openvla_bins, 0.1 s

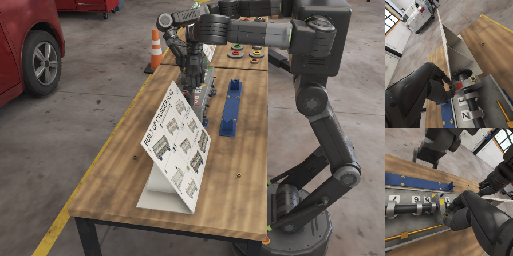R -37 -269 1632, 1 84 55, 70 38 -60, 3, tips 15 33 124, 16 59 126, 6 43 74, -10 40 66, -22 39 60. L -5 -158 1462, 2 84 55, 2 -55 84, 4, tips 15 -32 124, 16 -58 126, 7 -44 74, -10 -40 66, -22 -40 59. Base. Camera 860, -1 -84 -55

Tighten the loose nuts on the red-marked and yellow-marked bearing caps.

128 129 128 128 156 146 0 128 133 126 129 124 127 128 128 128 128 128 127 128 128 128 127 128 128 130 155 147 0 129 123 126 129 133 126 128 128 128 128 128 128 128 128 128 128 128 128
